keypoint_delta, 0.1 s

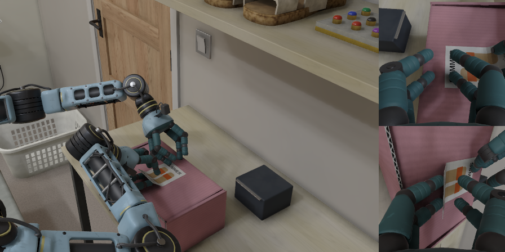R -112 695 855, 52 76 40, 58 -65 49, 16, tips 18 -3 130, 19 29 130, -19 27 129, -19 -5 129. L -37 681 930, 51 64 -58, -77 3 -64, 21, tips 18 19 131, 19 -19 131, -19 -19 131, -19 19 131. Base. Camera 1741, 0 53 85, 100 0 0

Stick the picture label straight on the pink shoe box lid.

R498499498497503498502497502t500501499i500503500m500502500r500502499 L501511499503500505496501499t500500500i500500500m500501499r500504502 B500500500
